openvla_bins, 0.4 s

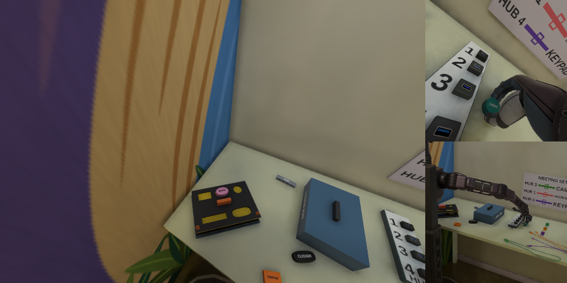R 722 400 439, 0 76 65, 73 -44 52, 28, tips 13 18 104, 20 59 105, 6 59 105, -8 34 53, -18 33 48. Base. Camera 1392, 0 -76 -65

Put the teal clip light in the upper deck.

127 108 112 128 126 127 41 128 128 128 129 126 128 128 127 128 128 128 127 128 128 126 128 128 128
